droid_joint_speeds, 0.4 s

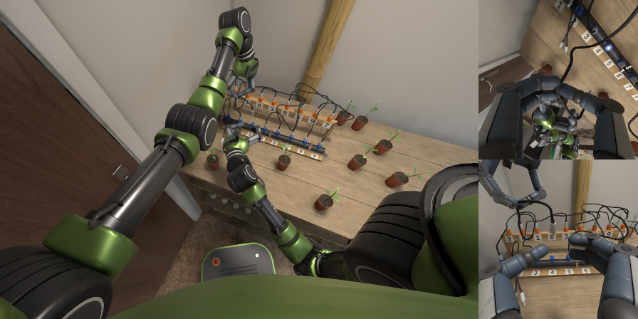R joints -34 -9 123 -45 -37 130, 565 -109 1076, 85 -53 -5, -53 -85 5, 28, tips 0 -23 129, 12 22 131, -12 22 131. L joints -25 69 42 23 -106 133, 671 -76 1118, -21 31 -93, 7 -94 -34, 0, tips 0 9 130, 12 -6 131, -12 -6 131. Torso joints 620. Base. Camera 101 -10 1610, 50 -7 -86, -13 -99 0

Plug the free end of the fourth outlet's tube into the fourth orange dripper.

[0.13, 0.13, -0.06, 0.28, -0.01, -0.16, 0.78, 0.000, 0.000, 0.000, 0.000, 0.000, 0.000, 0.000, 0.000, 0.000, 0.00, 0.00, -0.01, 0.00, 0.00, 0.00, 1.00, 0.000, 0.000, 0.000, 0.000, 0.000, 0.000, 0.000, 0.000, 0.000, 0.000, 0.000, 0.000, 0.000]
